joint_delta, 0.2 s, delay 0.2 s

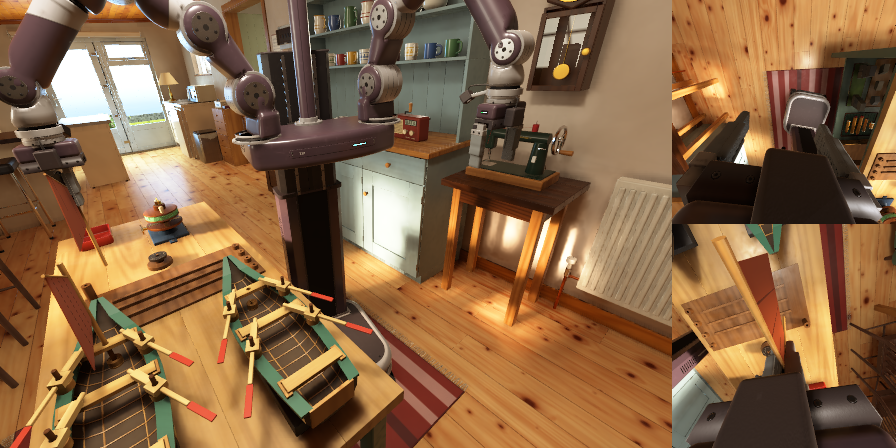R joints 83 30 13 95 -1 41 -89, 110 -608 300, -1 -1 -100, 12 -99 0, 7. L joints 16 15 23 105 0 37 -16, 404 287 310, 0 0 -100, 0 -100 0, 94. Torso joints 824. Base. Camera 899 -326 519, -82 34 -46, 41 91 -6

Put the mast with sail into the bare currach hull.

R374374555662500414658497 L500500500500501501499500 B500500500
